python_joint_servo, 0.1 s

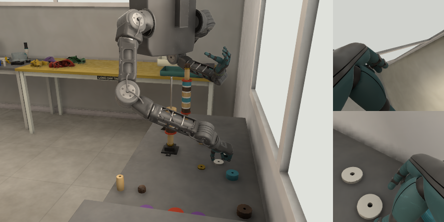R joints 23 28 -59 76 75 -39 -25, 423 -41 42, -30 25 -92, 64 77 0, 38, tips 15 10 124, 15 83 126, 7 44 74, -10 40 66. L joints -53 5 6 134 148 -71 -20, 205 151 492, -18 -76 63, -96 -2 -29, 96, tips 15 12 123, 21 -106 124, 4 -106 125, -13 -107 122. Torso joints 497. Base. Camera 1085 -1022 695, -68 65 -34, 69 73 1
right.servo_j([0.406, 0.490, -1.026, 1.333, 1.317, -0.685, -0.428])
right.gripper.move(0.038)
right.move_thumb(0.015, 0.010, 0.124)
right.move_index(0.015, 0.083, 0.126)
right.move_middle(0.007, 0.044, 0.074)
right.move_ring(-0.010, 0.040, 0.066)
left.servo_j([-0.924, 0.086, 0.098, 2.340, 2.589, -1.247, -0.356])
left.gripper.move(0.096)
left.move_thumb(0.015, 0.012, 0.123)
left.move_index(0.021, -0.106, 0.124)
left.move_middle(0.004, -0.106, 0.125)
left.move_ring(-0.013, -0.107, 0.122)
torso.move(0.497)
base.move(0.000, 0.000, 0.000)

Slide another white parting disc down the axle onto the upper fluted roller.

right.servo_j([0.400, 0.484, -1.030, 1.332, 1.308, -0.677, -0.424])
right.move_thumb(0.015, 0.010, 0.125)
left.servo_j([-0.923, 0.086, 0.099, 2.339, 2.590, -1.247, -0.357])
